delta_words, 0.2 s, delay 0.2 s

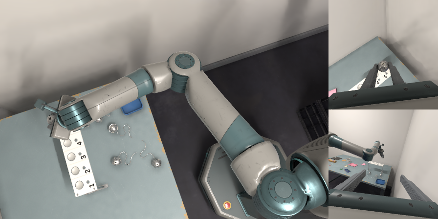R 260 825 621, -81 27 -53, -54 1 84, 128. L -379 1008 185, -54 84 10, 18 0 98, 39. Camera 1349, 0 98 21, 100 0 0

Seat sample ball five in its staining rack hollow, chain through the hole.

R right 0 L down 5 away 1 close 6
